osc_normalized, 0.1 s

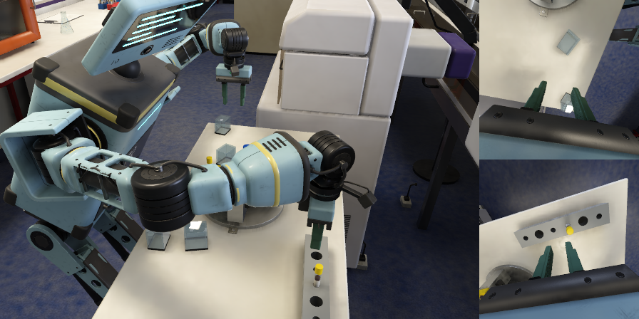R 626 -254 149, 0 1 -100, -5 -100 -1, 25. L 330 327 196, 0 -1 -100, -100 0 0, 48. Base. Camera 575 -911 727, -15 84 -52, 98 18 1

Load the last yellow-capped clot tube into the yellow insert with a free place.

[0.007, -0.034, -0.039, 0.000, 0.000, 0.000, 0.54, 0.000, 0.000, 0.000, 0.000, 0.000, 0.000, 0.13, 0.000, 0.000, 0.000]
